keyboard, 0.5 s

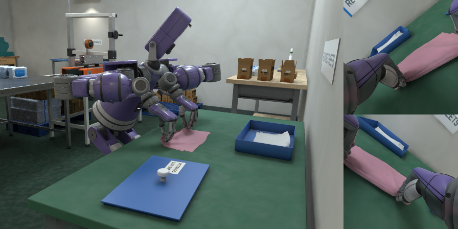R -3 358 1071, 5 100 -2, 90 -6 -42, 0, tips 13 36 126, 19 49 125, 3 47 126, -12 47 122. L 85 358 1242, 5 100 -2, -91 6 41, 0, tips 15 -35 126, 20 -49 125, 4 -48 126, -12 -47 122. Base. Camera 386, 1 24 97, 100 -3 0

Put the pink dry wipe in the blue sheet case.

R> r25 L> r26
